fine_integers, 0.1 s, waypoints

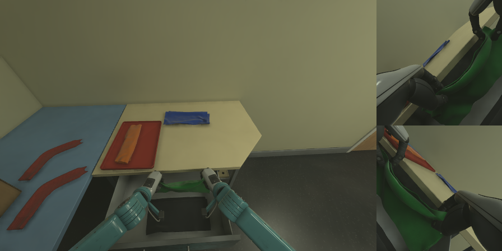R 456 -76 778, 32 10 -94, 90 27 34, 1, tips 16 40 123, 21 56 124, 4 56 125. L 444 129 776, 33 -6 -94, -93 16 -34, 1, tips 17 -39 124, 23 -54 125, 4 -55 125. Base. Head 0 41. Camera 147 0 1387, 75 0 -66, 0 -100 0
45597,-7574,77789,17419,23278,4057,84,1592,4008,12293,2100,5624,12436,442,5560,12453,44405,12864,77628,-18654,22164,-3873,65,1673,-3858,12366,2252,-5390,12541,422,-5456,12472,0,0,0,1,7195

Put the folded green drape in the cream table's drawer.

45367,-7485,76027,17481,23340,3927,0,1706,5509,11690,2033,4630,12036,429,5080,12233,44140,12873,75363,-18670,22203,-3846,0,1769,-5650,11666,2043,-4112,12002,447,-4877,12176,7,12,0,-55,7191
